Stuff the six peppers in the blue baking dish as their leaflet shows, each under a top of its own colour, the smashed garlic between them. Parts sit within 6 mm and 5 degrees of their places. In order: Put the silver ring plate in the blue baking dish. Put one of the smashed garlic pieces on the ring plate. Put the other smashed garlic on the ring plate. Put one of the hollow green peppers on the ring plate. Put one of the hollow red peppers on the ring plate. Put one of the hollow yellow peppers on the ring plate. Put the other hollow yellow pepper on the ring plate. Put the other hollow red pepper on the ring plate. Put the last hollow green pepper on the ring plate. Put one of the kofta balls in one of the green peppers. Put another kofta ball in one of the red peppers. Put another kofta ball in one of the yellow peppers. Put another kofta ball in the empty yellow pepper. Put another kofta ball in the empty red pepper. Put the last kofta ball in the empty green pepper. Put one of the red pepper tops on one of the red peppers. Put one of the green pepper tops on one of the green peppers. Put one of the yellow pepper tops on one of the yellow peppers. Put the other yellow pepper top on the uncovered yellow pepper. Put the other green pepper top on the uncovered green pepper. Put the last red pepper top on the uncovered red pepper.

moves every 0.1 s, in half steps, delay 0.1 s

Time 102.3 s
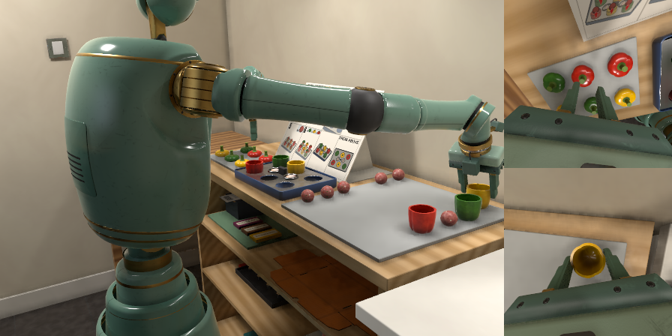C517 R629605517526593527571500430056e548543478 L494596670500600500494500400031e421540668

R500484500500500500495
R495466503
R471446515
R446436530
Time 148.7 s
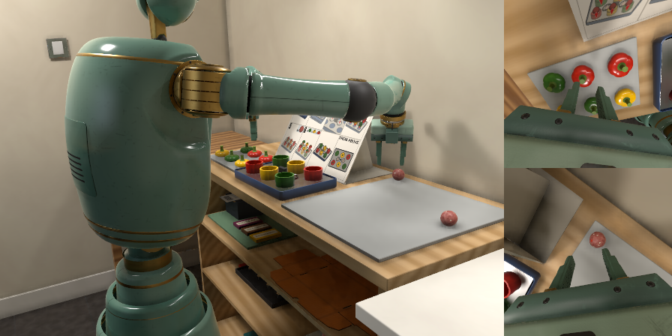C517 R594600575506597525596501472052e549541501 L494596670500600500494500400031e421540668

R527506521
hold
hold
hold
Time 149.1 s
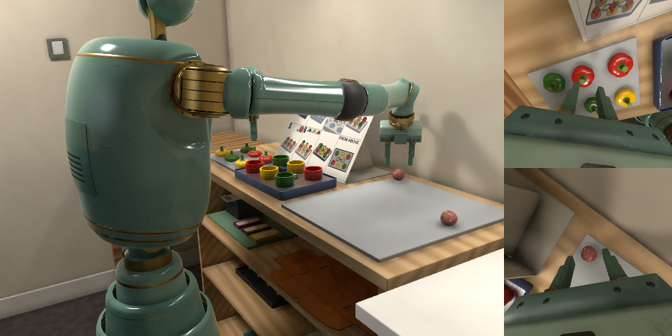C517 R600601579507597525596500472052e547542512 L494596670500600500494500400031e421540668

R499498502
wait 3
R499498502
hold
hold
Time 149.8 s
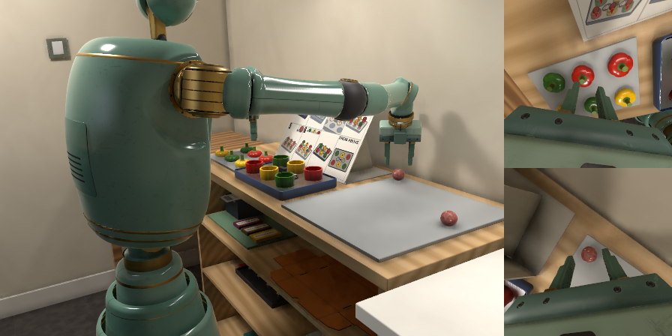C517 R600601579507597525596500472052e547542512 L494596670500600500494500400031e421540668

R498498499
R498506499
R500520497
R498532496
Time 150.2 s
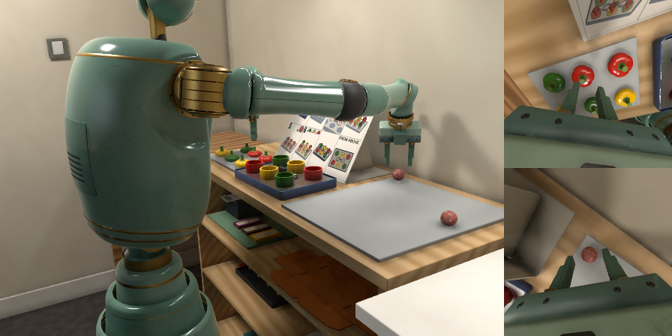C517 R599602579507597525596500472052e547542512 L494596670500600500494500400031e421540668

R498540496
R500532497
R500518500
R498506499500500500482
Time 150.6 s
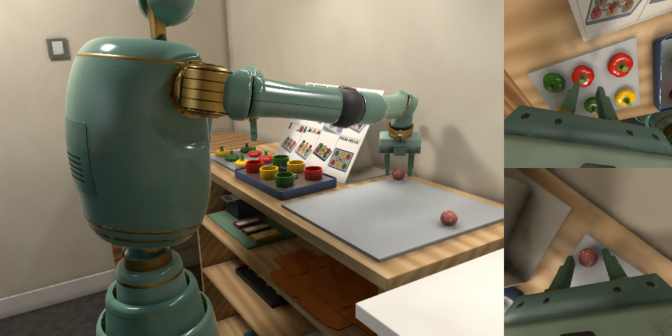C517 R599610579507597525596500472052e546546513 L494596670500600500494500400031e421540668

hold
hold
R500498500500500500497
hold
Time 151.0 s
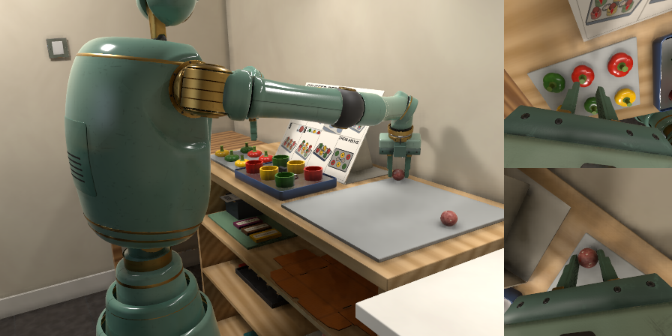C517 R599610578507597525596500472035e546547513 L494596670500600500494500400031e421540668

hold
R498490499500500500496
R498474499500500500508
R484464491500502500500
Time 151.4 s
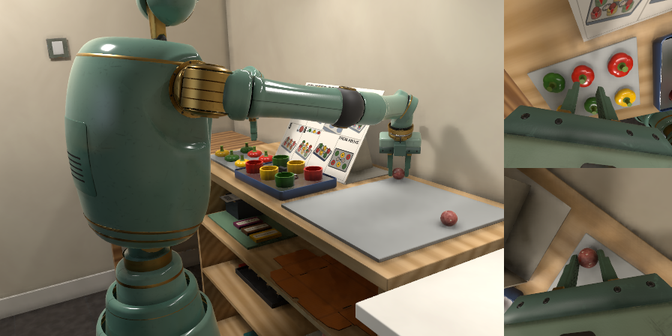C517 R599610579507597525596500472034e546546513 L494596670500600500494500400031e421540668

R454462477
R424464469500506500500e520478409
R400468472499514502500e512472415
R387474485499520504500
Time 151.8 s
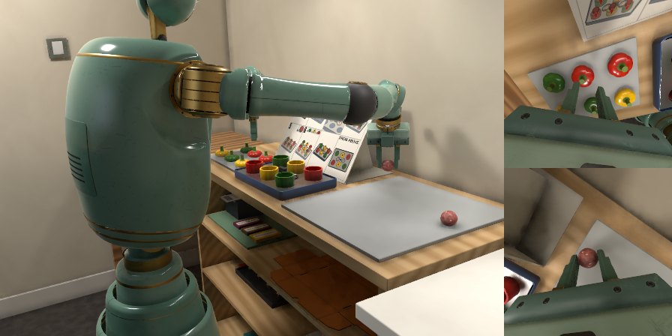C517 R588601574510596525595499468035e549542499 L494596670500600500494500400031e421540668

R387476503499522504500
R388476514499524502500
R385478523499526502500
R386482526499522502500
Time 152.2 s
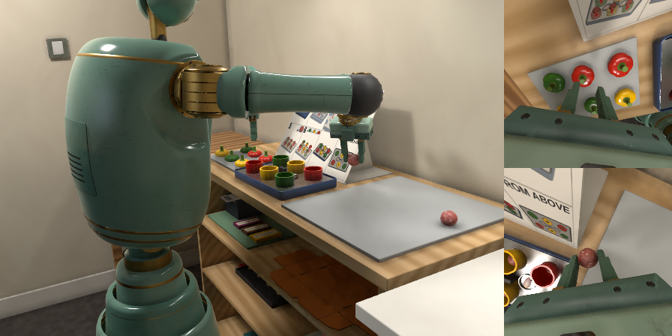C517 R563596576514596523587499451035e550537491 L494596670500600500494500400031e421540668

R386490526499518502500
R402500522499512502500
R430512517499506502500
R458516509
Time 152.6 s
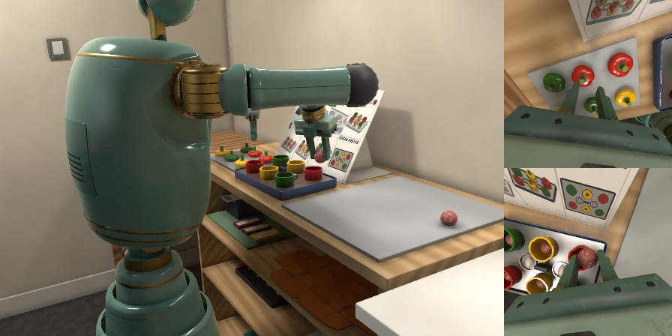C517 R541594581516597521581499441035e550533499 L494596670500600500494500400031e421540668

R482510503502500501500
hold
hold
R500498500
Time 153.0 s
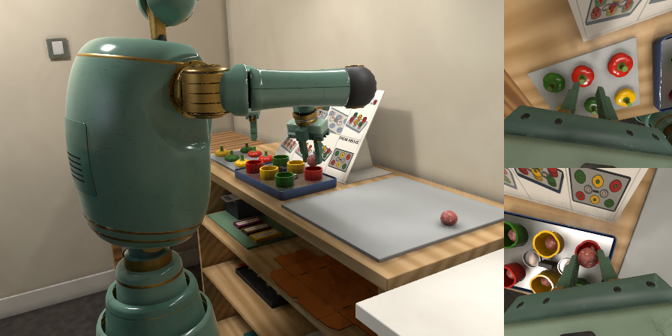C517 R537597582515597521580500441035e550534502 L494596670500600500494500400031e421540668

R500504500
R502518501
R502522501
R502512501
R498504499500500500514
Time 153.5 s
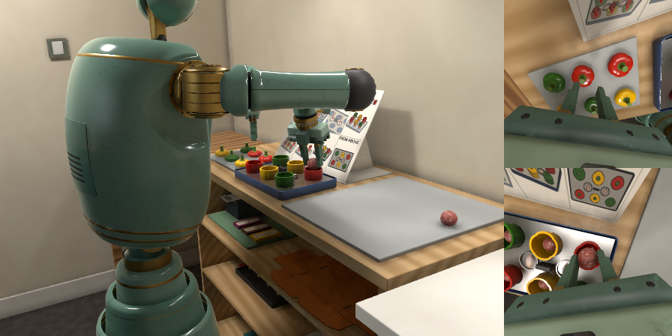C517 R537600582515597521580500441035e549536502 L494596670500600500494500400031e421540668

R498500499500500500511
hold
hold
R498492499
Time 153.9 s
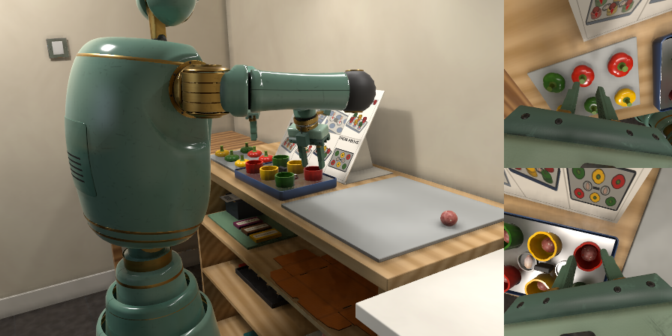C517 R537600582515597521580500441046e549537502 L494596670500600500494500400031e421540668

R498478499
R510470485
R533474455
R553484426496500502504
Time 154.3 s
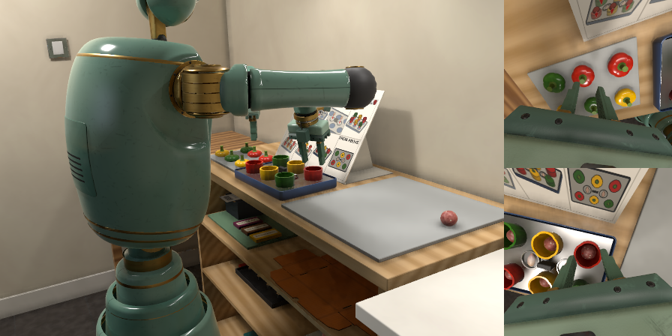C517 R538597582515597521581500441046e550534501 L494596670500600500494500400031e421540668

R564496410495500503500
R569504404493500505500
R569506401492500506500
R569506401489500507500
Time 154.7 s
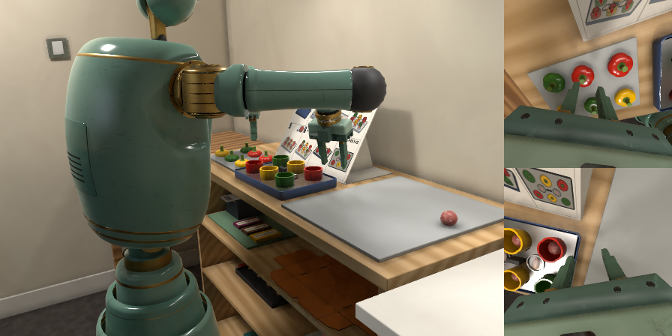C517 R552595562513598518581500441050e549533481 L494596670500600500494500400031e421540668

R568506403489500507500
R569504401489500507504
R570504400488500508500
R569506404489500507500
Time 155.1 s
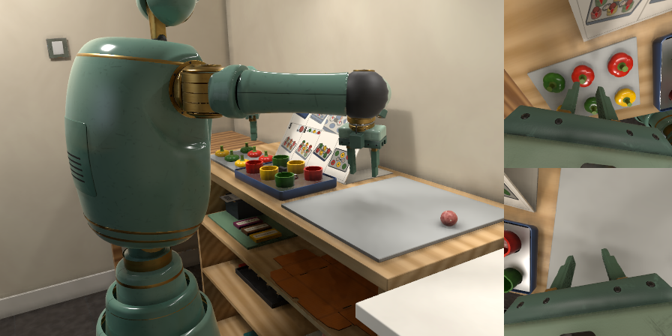C517 R567596540507599510581500441054e545534465 L494596670500600500494500400031e421540668

R569506404490500505500
R569504401490500505500
R569504404492502503500
R569506404495502503503e495496488
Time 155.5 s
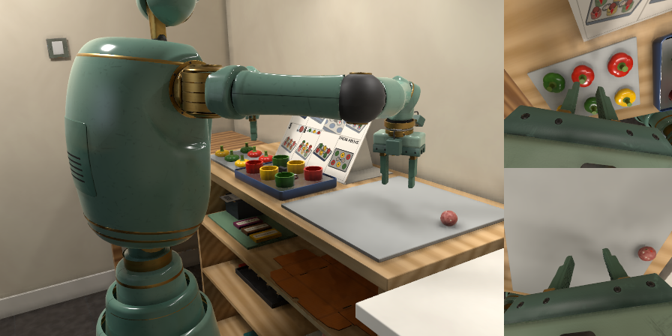C517 R583598518502600503581500441054e542534457 L494596670500600500494500400031e421540668

R569508404496500502500
R563510417497500500495
R544512440498500499500
R528508464
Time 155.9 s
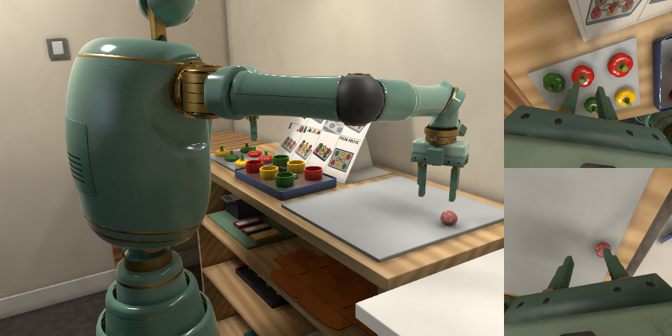C517 R598600498499600501581501441052e541534455 L494596670500600500494500400031e421541668

R512504486
hold
R500498500
hold
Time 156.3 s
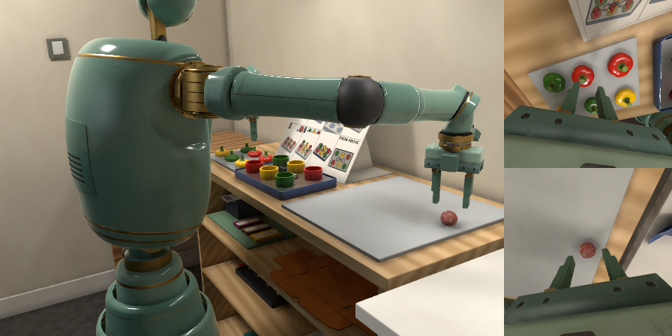C517 R601601493500600500581500441052e541535455 L494596670500600500494500400031e421541668

hold
hold
R497514500
R497530500
R497538500
